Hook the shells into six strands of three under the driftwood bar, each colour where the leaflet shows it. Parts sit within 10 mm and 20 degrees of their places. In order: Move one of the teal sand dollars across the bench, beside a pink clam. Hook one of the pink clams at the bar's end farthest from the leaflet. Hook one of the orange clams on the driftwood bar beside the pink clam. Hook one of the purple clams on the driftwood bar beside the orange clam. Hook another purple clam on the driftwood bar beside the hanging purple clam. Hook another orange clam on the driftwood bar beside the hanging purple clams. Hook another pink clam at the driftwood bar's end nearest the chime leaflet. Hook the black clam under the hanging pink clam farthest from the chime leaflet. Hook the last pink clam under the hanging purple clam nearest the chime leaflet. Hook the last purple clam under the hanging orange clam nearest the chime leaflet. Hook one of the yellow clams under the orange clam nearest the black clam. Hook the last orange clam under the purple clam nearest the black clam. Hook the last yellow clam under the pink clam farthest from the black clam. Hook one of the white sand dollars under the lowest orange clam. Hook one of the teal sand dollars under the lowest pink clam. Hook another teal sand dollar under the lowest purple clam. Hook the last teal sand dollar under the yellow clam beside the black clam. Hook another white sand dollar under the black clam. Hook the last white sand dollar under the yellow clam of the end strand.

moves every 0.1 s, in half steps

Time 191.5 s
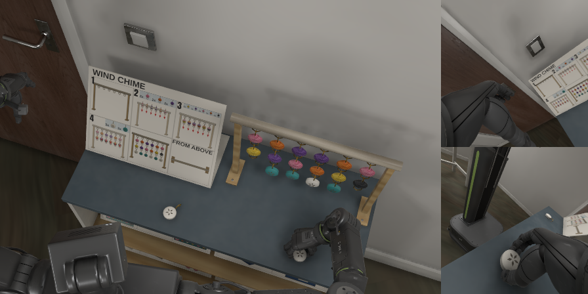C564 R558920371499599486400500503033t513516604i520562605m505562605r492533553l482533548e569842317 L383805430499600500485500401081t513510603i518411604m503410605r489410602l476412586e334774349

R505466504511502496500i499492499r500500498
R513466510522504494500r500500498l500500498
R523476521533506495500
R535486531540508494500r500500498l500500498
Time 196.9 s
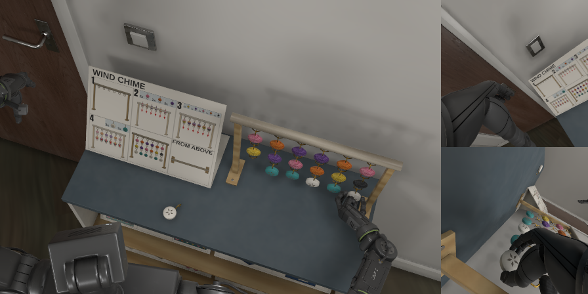C564 R597900407529526592404502530037t513513605i520563606m505563606r492534548l482534544e567849310 L383805430499600500485500401081t513510603i518411604m503410605r489410602l476412586e334774349

R495494481t500497500i500504500m500504500
R486492468t500498500r500500501l501500501
R463496464r500500503l501499502
R437504470r500499503l501499504
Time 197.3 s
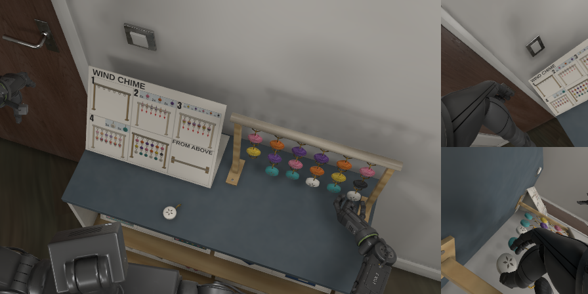C564 R595899404529526592405502530043t513511605i520567606m505567606r492534549l482534545e568846306 L383805430499600500485500401081t513510603i518411604m503410605r489410602l476412586e334774348

R409512484r500500505
R386518496l500500503
R371520504493500506500l500500502
R365518508483504510500r500500502
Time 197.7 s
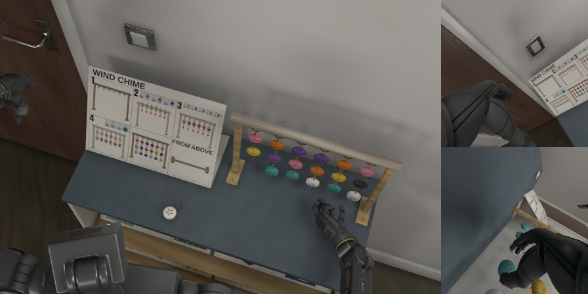C564 R578902402530527592405502530044t513511605i520567606m505567606r492534554l482533549e568844299 L383805430499600500485500401081t513510603i518411604m503410605r489410602l476412586e334774349

R363514509473506517500l500500501
R363510509466508518500l500500501
R363510509462508521500
R363508509462508522500
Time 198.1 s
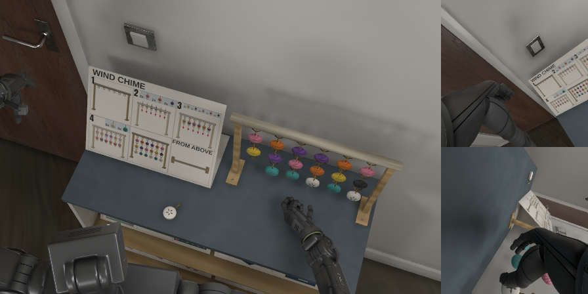C564 R556905404531545584406499535044t513511605i520567606m505567606r492533555l482533550e568843298 L383805430499600500485500401081t513510603i518411604m503410605r489410602l476412586e334774349

R363506509462508522500
R363504508462508522500
R363502508462510522500e495526550
R364502506462510522500e487542553
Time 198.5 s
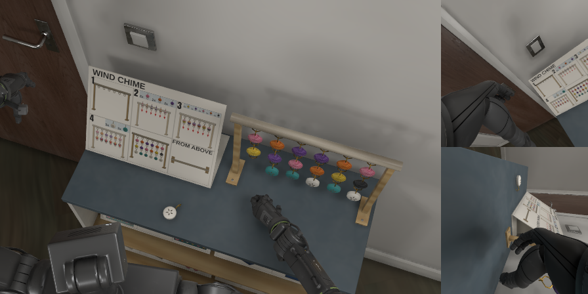C564 R533907405528566570409495541044t513511605i520567606m505567606r492533555l482533550e568845305 L383805430499600500485500401081t513510603i518411604m503410605r489410602l476412586e334774349

R362500505460508522500e478558556
R361500502460508522500
R361498502460508522500
R361498502462508522500
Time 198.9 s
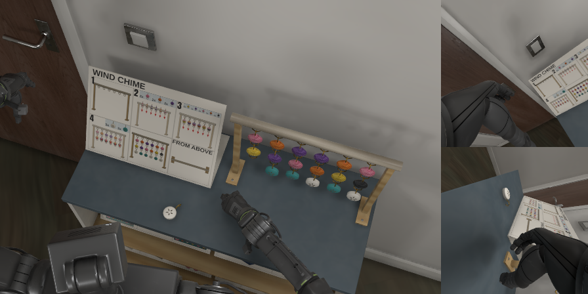C564 R511908406523583551412495548044t513511605i520567606m505567606r492533555l482533550e563856314 L383805430499600500485500401081t513510603i518411604m503410605r489410602l476412586e334774349

R364496501462508521500
R365496499462508521500
R366498498462510521500
R366498498462510522500
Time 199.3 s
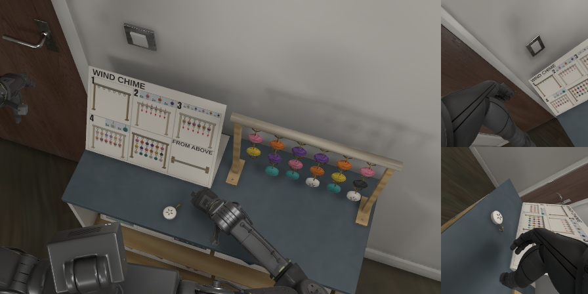C564 R488909405515594531416496553044t513511605i520567606m505567606r492533555l482533550e552869326 L383805430499600500485500401081t513510603i518411604m503410605r489410602l476412586e334774348

R371502496462510522500
R380506495462510521500
R402514494465510520500
R430520495471508516500
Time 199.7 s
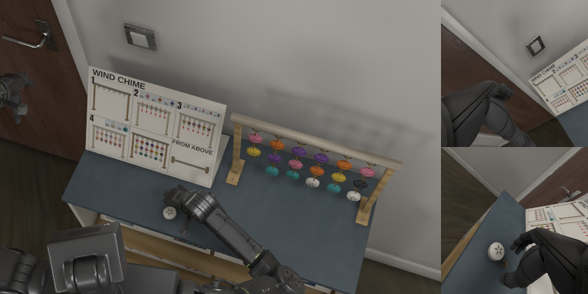C564 R470910404506599512419498558044t513511605i520567606m505567606r492533555l482533550e538878336 L383805430499600500485500401081t513510603i518411604m503410605r489410602l476412586e334774348

R459516495480504511500
hold
hold
hold
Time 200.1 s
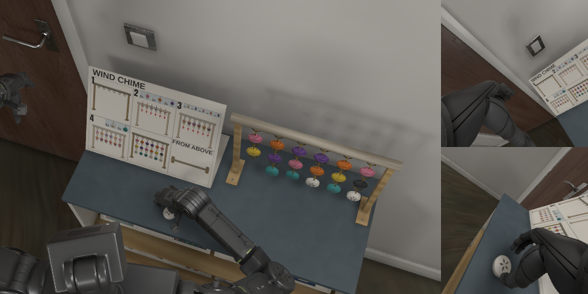C564 R462912403500600500420500560044t513511605i520567606m505567606r492533555l482533550e534880339 L383805430500600500485500401081t513510603i518411604m503410605r489410602l476412586e334774348

hold
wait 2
R504500500
R505502498
R505500498
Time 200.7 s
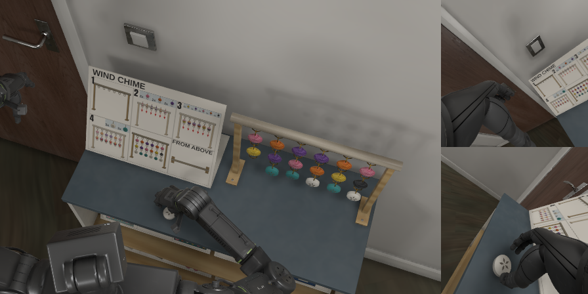C564 R463913403500600500420500560044t513511605i520567606m505567606r492533555l482533550e534880339 L383805430500600500485500401081t513510603i518411604m503410605r489410602l476412586e334774348

R503500497
hold
hold
R501510498t500497500i500504500m500503500
R500522500500502500500
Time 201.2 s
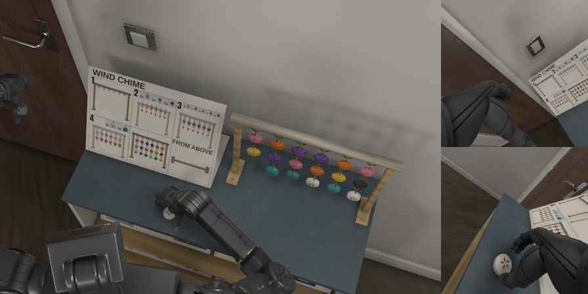C564 R463914403500600500420500560046t513510605i520569606m505569606r492533555l482533550e534880338 L383805430500600500485500401081t513510603i518411604m503410605r489410602l476412586e334774348

R498534499
R498538499
R501528498
R501516498
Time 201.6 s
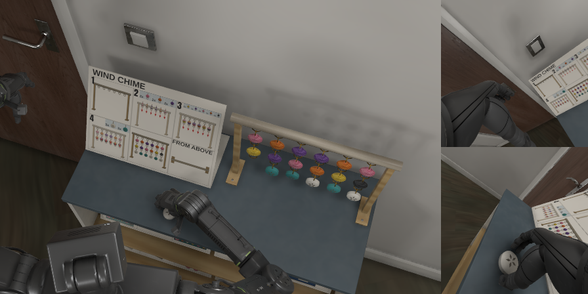C564 R462919403500600500421500561050t513508605i520571606m505570606r492533555l482533550e533881337 L383805430500600500485500401081t513510603i518411604m503410605r489410602l476412586e334774348

R501506498502500501500
hold
hold
hold
R501500498t500506500i500495500m500494500
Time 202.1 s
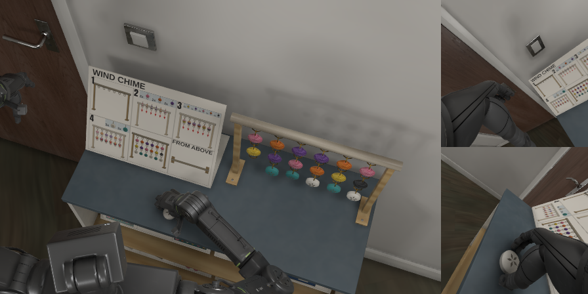C564 R462920403500600500421500561049t513508605i520571606m505570606r492533555l482533550e533881336 L383805430500600500485500401081t513510603i518411604m503410605r489410602l476412586e334774348

R501504498t500511500i500489500m500488500
Rt500512500i500489500m500487500
Rt500510500i500492500m500494500
Rt500501500i500499500m500498499
Rt501507499i499497499m500495498l500500499
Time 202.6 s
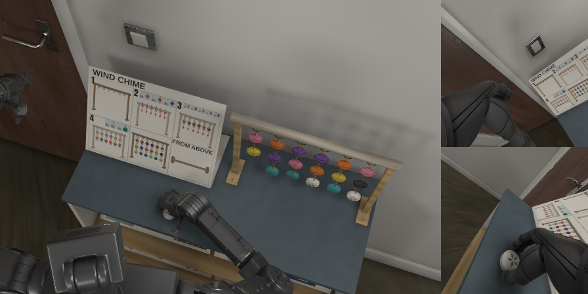C564 R462920403500600500421500561034t513515605i520562606m505562606r492533555l482533550e533881336 L383805430500600500485500401081t513510603i518411604m503410605r489410602l476412586e334774348

Rt501513497i499494498m500492497r500500498l500500498
R502498496t501516496i499492498m500491497
R502486496r500500497l501500498
R503474499500498500500t501516496i499492498m500490497l501501498
R510464502509496495500i499492499r500500498
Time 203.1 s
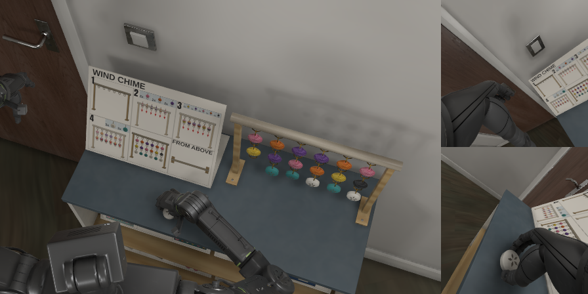C564 R463918403500600501421500561033t513516604i520561605m505561605r492533552l483533547e533881337 L383805430500600500485500401081t513510603i518411604m503410605r489410602l476412586e334774348

R517462505518492488500r500500498l500500498
R532462512530490482500
R545464518536486479500r500500498l500500498
R554468522539486476500
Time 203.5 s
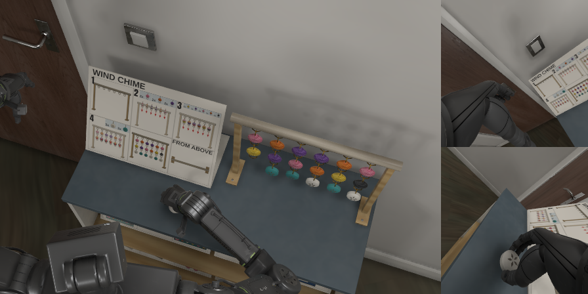C564 R468912406509598517417498556033t513515604i520561606m506561605r492533550l482533545e537878337 L383805430500600500485500401081t513510603i518411604m503410605r489410602l476412586e334774348

R560472522540484474500r499501498l500501498
R563474521542486475500
R565476520542484475500
R565480520542484475500
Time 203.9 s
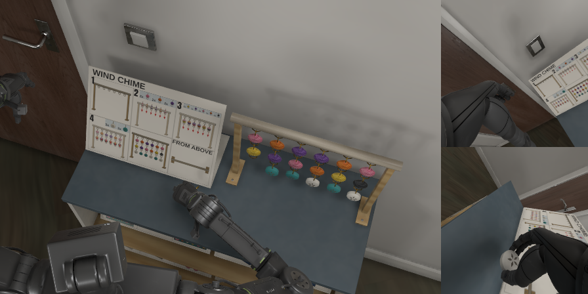C564 R479907411520589541412498548033t513515604i520561606m506561605r491534548l482534543e544874334 L383805430500600500485500401081t513510603i518411604m503410605r489410602l476412586e334774348

R566482518542484475500m499491498r500501499l500501499
R567484516542486475500
R570484515542486475500
R570482515542486475500
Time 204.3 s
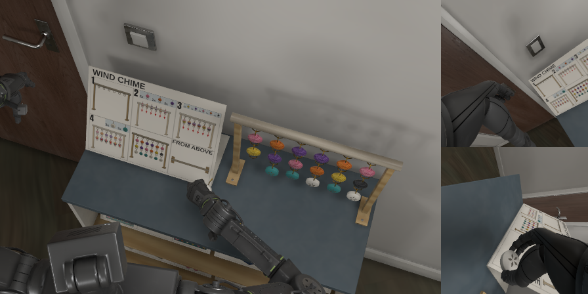C564 R490904415527573562408500540033t513515604i520561606m505561606r492535547l482535543e551870328 L383805430500600500485500401081t513510603i518411604m503410605r489410602l476412586e334774348

R571484514540486474500
R571484512541486472500
R571486512543484473500
R571486512543484473500
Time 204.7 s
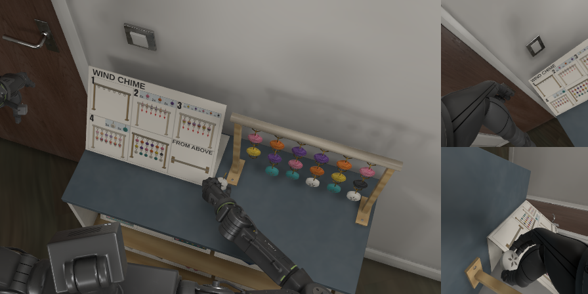C564 R502901418531552580406506532033t513516604i520561606m505561606r492535547l482535543e557865321 L383805430500600500485500401081t513510603i518411604m503410605r489410602l476412586e334774348

R572488510542484475500
R573488513542486475500
R572488514542486475500
R569490517543486473500
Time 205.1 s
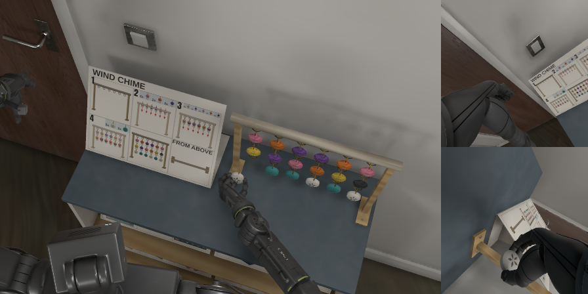C564 R514898421529527592404512526033t513516604i520561606m505561606r492535547l482535543e559863314 L383805430500600500485500401081t513510603i518411604m503410605r489410602l476412586e334774348

R564492519540486474500
R549496522537488475500
R536500522533490480500
R520500515522494486500
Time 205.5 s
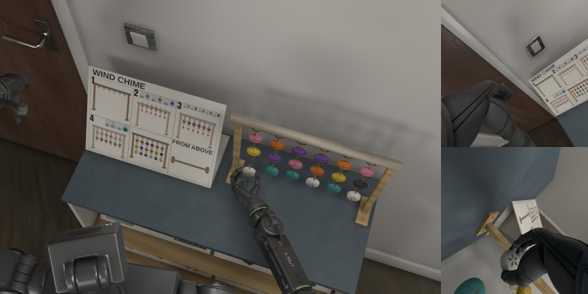C564 R521897426523504597404519522033t513516604i520561606m505561606r492535547l482535543e555869309 L383805430500600500485500401081t513510603i518411604m503410605r489410602l476412586e334774348

hold
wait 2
R501500498
hold
R502500505502498501500t500516497m501491497r500501499
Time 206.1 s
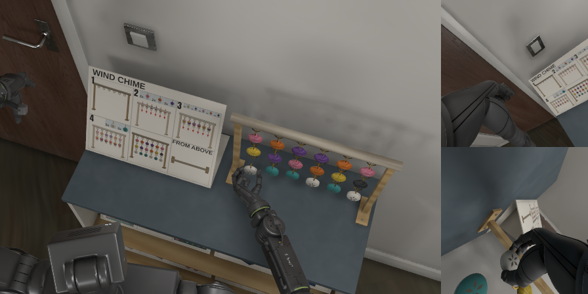C564 R522897426523501597405521522033t513516604i520561606m505561606r492535547l482535543e553871309 L383805430500600500485500401081t513510603i518411604m503410605r489410602l476412586e334774348

R504502517506496501500
R505502524507496499500
R506500527
R506500522
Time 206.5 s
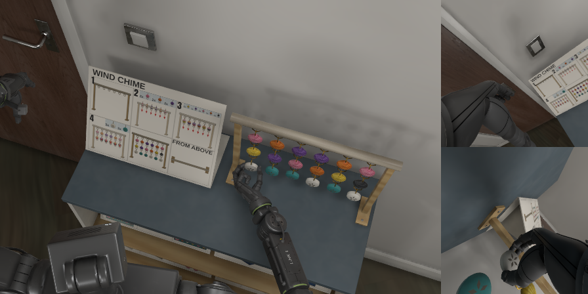C564 R523897430521498598405521521033t512515604i520560606m506561606r492536547l482535542e551873312 L383805430500600500485500401081t513510603i518411604m503410605r489410602l476412586e334774349

R504502515
R504506511
R503508508
R502510505
